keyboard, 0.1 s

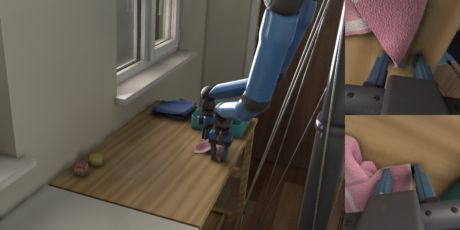R 200 858 1776, 1 100 -6, -18 6 98, 39. L 242 862 1591, 0 100 0, 94 0 -33, 44. Base. Camera 875, 2 39 92, 100 -4 0

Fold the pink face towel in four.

L> f1
